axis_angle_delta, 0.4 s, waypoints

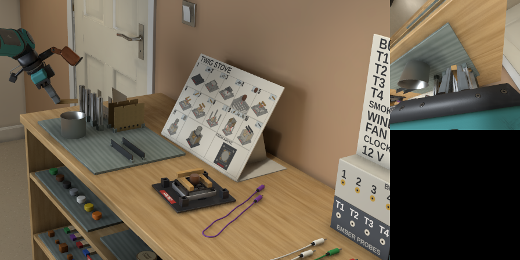R 667 316 90, 40 -30 -87, 61 79 0, 12. Base. Camera -669 -1296 795, 74 56 -36, 62 -79 4

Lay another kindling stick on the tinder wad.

position: -0.7 -3.4 7.5; rotation: -0.08 0.06 0.99 0.5; gripper: 0.0
base: 0.0 0.0 0.0
